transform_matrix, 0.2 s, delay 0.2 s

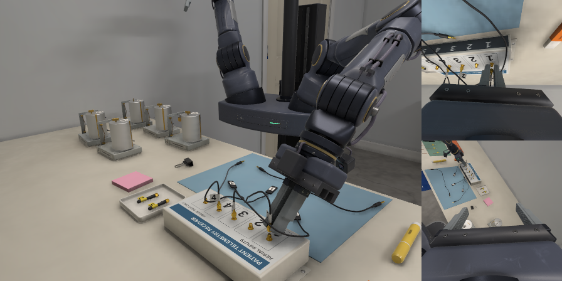R 388 -204 471, 68 43 -59, 71 -58 40, 110. L 710 355 65, 53 -24 -82, 41 91 0, 8. Camera 1085 553 346, -72 -62 -32, -65 76 -4
right matrix: 0.170 0.714 0.679 0.388 0.693 -0.577 0.432 -0.204 0.700 0.397 -0.593 0.471; gripper: 0.110
left matrix: -0.745 0.410 0.526 0.710 0.336 0.912 -0.235 0.355 -0.576 0.001 -0.818 0.065; gripper: 0.008

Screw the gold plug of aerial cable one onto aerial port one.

right matrix: 0.169 0.714 0.680 0.388 0.693 -0.577 0.433 -0.204 0.701 0.398 -0.592 0.471
left matrix: -0.745 0.410 0.526 0.710 0.336 0.912 -0.235 0.355 -0.576 0.001 -0.818 0.064; gripper: 0.000
